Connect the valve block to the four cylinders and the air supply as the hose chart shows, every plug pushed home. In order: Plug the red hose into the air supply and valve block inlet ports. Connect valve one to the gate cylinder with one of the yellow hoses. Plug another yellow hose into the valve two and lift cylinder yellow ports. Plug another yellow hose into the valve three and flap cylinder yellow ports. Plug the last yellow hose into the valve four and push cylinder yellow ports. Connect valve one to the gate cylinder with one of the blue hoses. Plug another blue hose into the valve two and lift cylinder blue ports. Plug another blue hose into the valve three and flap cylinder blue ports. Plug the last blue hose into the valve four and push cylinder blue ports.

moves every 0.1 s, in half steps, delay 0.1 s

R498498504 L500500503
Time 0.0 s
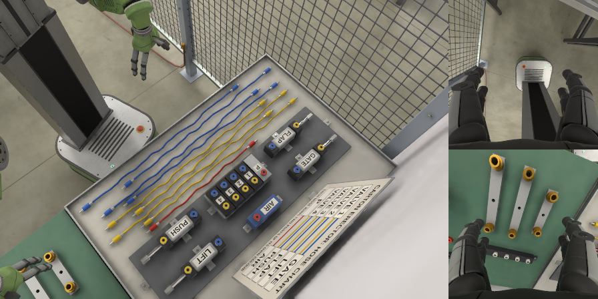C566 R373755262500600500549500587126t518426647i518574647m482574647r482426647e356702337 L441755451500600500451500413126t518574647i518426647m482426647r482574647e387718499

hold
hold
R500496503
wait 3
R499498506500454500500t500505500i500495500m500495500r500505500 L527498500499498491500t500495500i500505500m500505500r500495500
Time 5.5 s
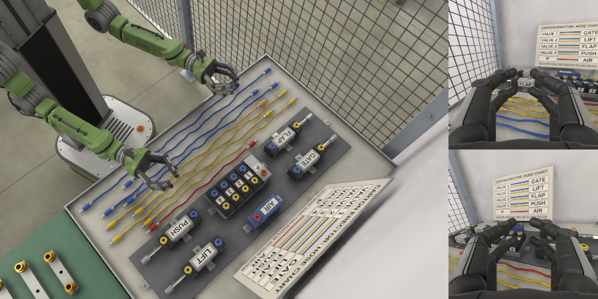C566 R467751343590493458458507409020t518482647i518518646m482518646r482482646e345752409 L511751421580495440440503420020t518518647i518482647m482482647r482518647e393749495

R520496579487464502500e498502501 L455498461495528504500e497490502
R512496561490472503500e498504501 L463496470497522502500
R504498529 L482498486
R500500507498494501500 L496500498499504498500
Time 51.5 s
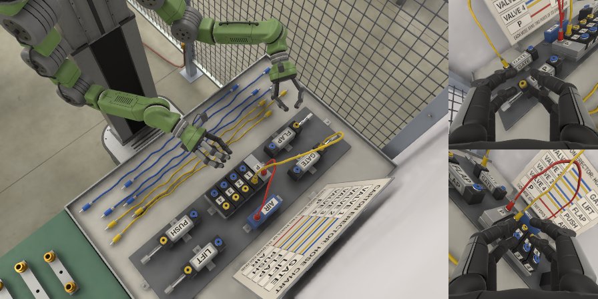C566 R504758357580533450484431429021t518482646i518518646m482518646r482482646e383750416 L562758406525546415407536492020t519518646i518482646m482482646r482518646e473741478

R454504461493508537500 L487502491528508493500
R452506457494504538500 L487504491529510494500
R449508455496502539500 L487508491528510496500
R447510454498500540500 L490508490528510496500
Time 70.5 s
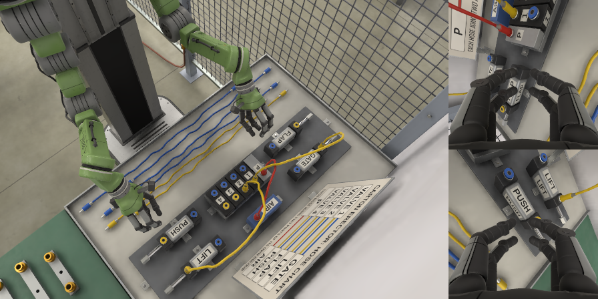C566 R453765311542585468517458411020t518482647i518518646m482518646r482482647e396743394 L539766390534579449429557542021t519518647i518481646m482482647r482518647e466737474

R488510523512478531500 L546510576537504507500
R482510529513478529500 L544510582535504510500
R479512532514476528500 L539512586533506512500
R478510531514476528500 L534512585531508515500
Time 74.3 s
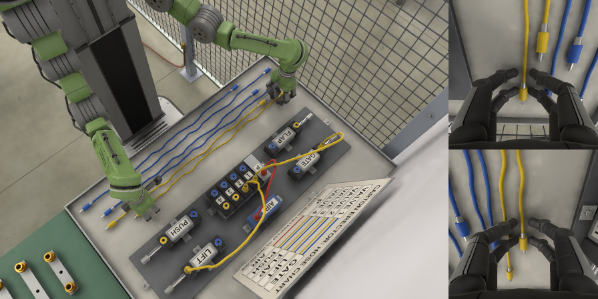C566 R443786326502600502570500429016t518484647i518516646m482516646r482484646e402740388 L558786434498600499431500573016t519516647i518484646m482485646r482516646e490729467

hold
hold
Rt500505500i500495500m500496501r500504501 Lt500495500i500504500m500503501r500496501
Lm500504501
Rt500505500i500495500m500496500 Lt500494500i500505500m500504500r500495500
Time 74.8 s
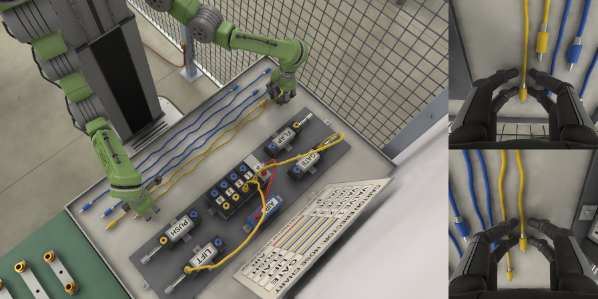C566 R443786326502600501570499429009t518487647i518513647m482514647r482485647e402740388 L558786434498600499431500573010t519513647i518486646m482486647r482514647e490729467

Rt500505500i500495500m500495500r500505500 Lt500495500i500505500m500506500r500494500
Rt500505500i500495500m500499500r500501500 Lt500495500i500505500m500501500r500499500
Rt500505500i500495500 Lt500494500i500505500
Rt500506500i500494500 Lt500494499i500506499
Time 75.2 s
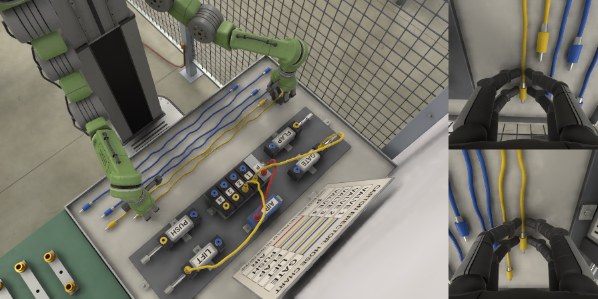C566 R443786326502600501570499429003t518491648i518510647m482513647r482486647e402740388 L558785434498600499431500573003t519509648i518490647m482486647r482514647e490729467

Rt500507499i500493499 Lt500493499
Rt500503499i500495499 Lt500496498i500503498m500502499r500498499
Rt500508496i500490495m500492497r500508497 Lt500492496i500510496m500509497r500491497
R499510502502500501500t500513494i500483492m500485494r500514494 Lt500488494i500517493m500516494r500485494
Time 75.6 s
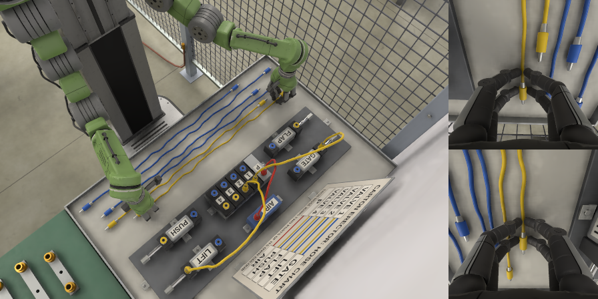C566 R443786326503600502570499429002t518491648i518509648m482513647r482486647e402739388 L558786434498600499431500573002t519508648i518489647m482486647r482513647e490729467

Rt500516492i500479489m500481492r500519492 Lt500485493i500521491m500519492r500482492
Ri500479490
R498508503r500517493 L496508502500500500500
hold
hold
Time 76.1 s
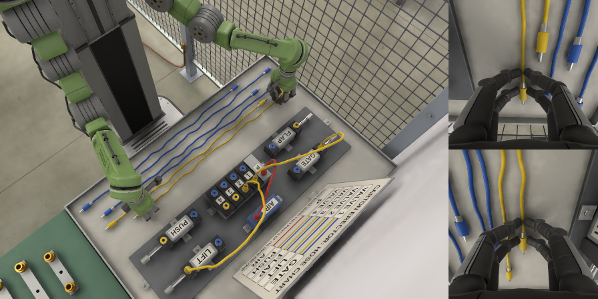C566 R443786325503600502570500429001t518492648i518509648m482512646r482488646e402739388 L558786434498600498431500573001t519507648i518490647m482488646r482512646e490729467

R503474500498508499500 L500474497497494498500
R508442496495516496500 L502442494492488497500
R512432494490524493500 L506430492486482495500
R511446495490532490500 L504444495482476494500
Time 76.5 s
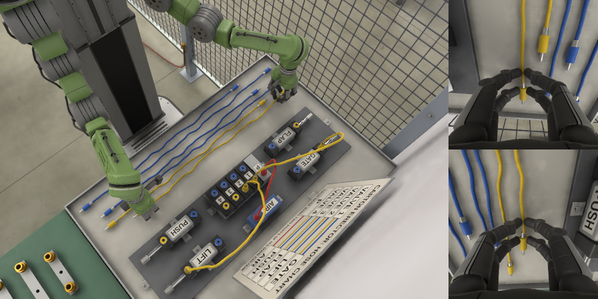C566 R444778324505600499564496423001t518492648i518509648m482512646r482488646e402737388 L559778432500600494427504569001t519508648i518490647m482488646r482512646e489726468

R511456495489534487500 L505450494478474493500
R513460492488534486500 L507454490478474493500
R514464491489532485500 L510458490475476494500
R515464489489532482500 L510460490472478494500
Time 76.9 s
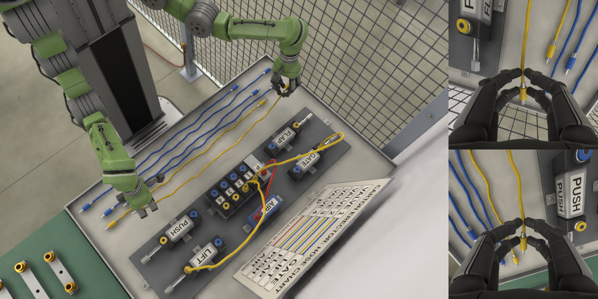C566 R447769323512599489542484411001t518492648i518509648m482512646r482488646e401736390 L561768430508598479416518552001t519508648i518490647m482488646r482512646e486725472

R515468489487530481500 L508462489471478496500
R516470492488530479500 L507464490469478495500
R518472493489528477500 L507466490468480496500
R518474493488528476500 L505470489467480498500
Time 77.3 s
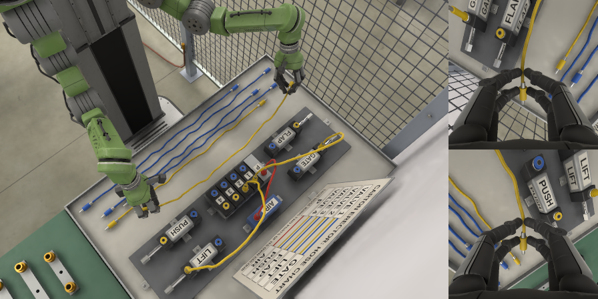C566 R452762320523594477518472406001t518492648i518509648m482512646r482488646e400737393 L563760427516590460410530532001t519507648i518490648m482488646r482512646e482726475

R518478496486526475500 L505476489467482498500
R520482497487524473500 L505478489467482498500
R520484497488524472500 L507480490466484500500
R518486499491524471500e490508517 L506484492464484501500e482522511
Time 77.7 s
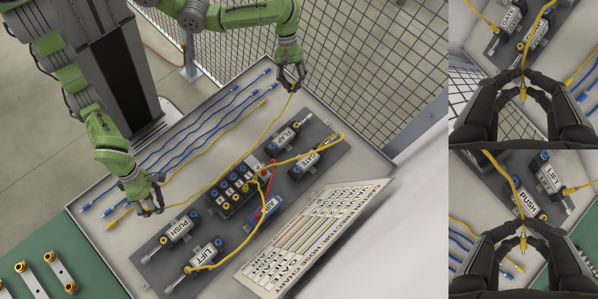C566 R457757318534586463493463407000t518492648i518509648m482512646r482488646e397740398 L565754424524578442407536511001t519507648i518490648m482488646r482512646e478728478

R517486497492522470500 L504486491464486501500
R516486499491522468500 L504486491464486501500
R517488500491522468500 L507486490466486502500
R518488499492520467500 L507486490466488505500
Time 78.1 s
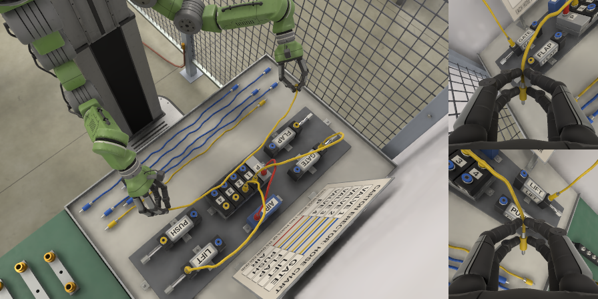C566 R461754317545575451469462413000t518492647i518508648m482512646r482488646e393743404 L567750421530561427407535491001t519507648i518490648m482488646r482512646e474732480

R520490497493520465500 L507488490466490505500
R520492497495518466500 L507488490468488506500
R518492499495518466500 L507490490470490508500
R518494499496516465500 L507492490470490508500i500520490
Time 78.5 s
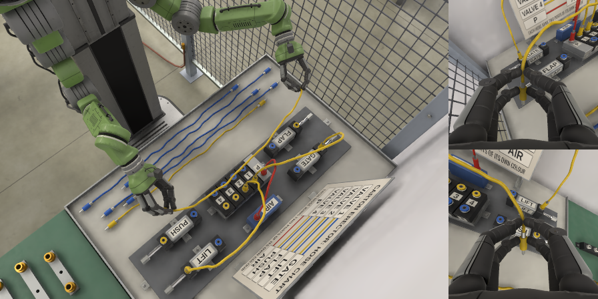C566 R466752316554561441449469420000t518492647i518508648m482512646r482488646e389746410 L569747418534544417407526476001t519507647i518490648m482488646r482512646e472734481

R519496501497516463500 L504496491470492510500
R520498503497516463500 L503496490472492512500
R521500505499514464500 L502498491473492513500
R523502509500512463500 L500500493476494512500
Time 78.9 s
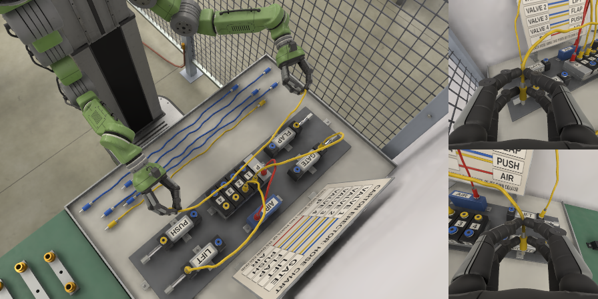C566 R471751316560545434433483428000t518492647i518508648m482512646r482488646e386747414 L570746416536528411407513466001t519507647i518490648m482488646r482512646e471736481

R528502516496510462500 L495500494479496512500
R537502527490504466500 L490498493481496509500
R548502540484496468500 L487500491485498504500
R555502550479488472500 L484500488490498497500
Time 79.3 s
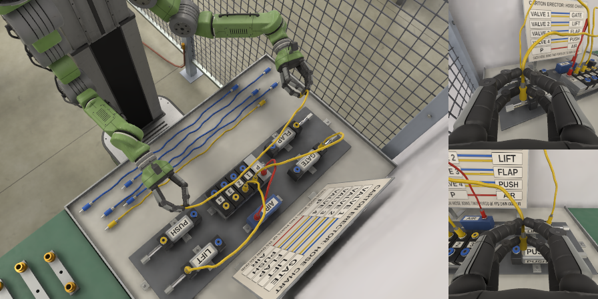C566 R478750320566525429427499432000t518493647i518508648m482512646r482488646e382749418 L569746414537518409408500462001t519507647i518490648m482488646r482512646e469738481

R560504554476480475500 L482500487492496497500
R557502551479476477500 L481500486494496498500
R542500538486482482500 L485500489494496498500
R527500527491490488500 L489500492
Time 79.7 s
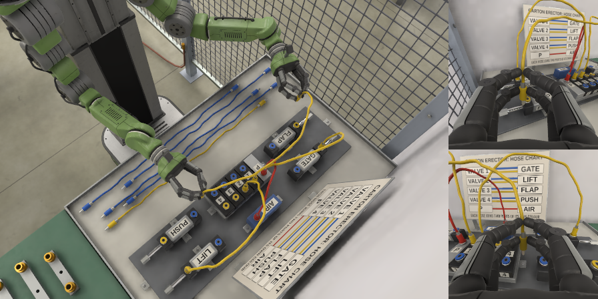C566 R491751331577503437437500423000t518493647i518508647m482512646r482488646e382750418 L566746411540513409408499460001t519507647i518490648m482488646r482512646e465739481

R522500521493492492500 L491498496498498499500
R520502520493494492500 L492498497498498499500
R519502519496494492500 L492498497497498498500
R522500521496492492500 L492500494
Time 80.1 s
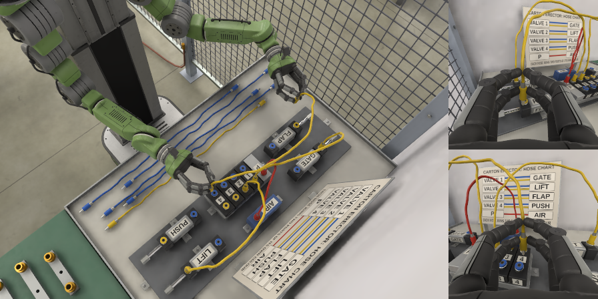C566 R496751335581495441441500419000t518493647i518508647m482512646r482488646e383751417 L565746410542511410409499458001t519507647i518490648m482488646r482512646e463739481

R522496521493494492500 L492500494498498499500
R525500523493496492500 L492502494497494498500
R531502522494500491500 L490506493494490495500
R535506520493502490500 L489512492491490496500
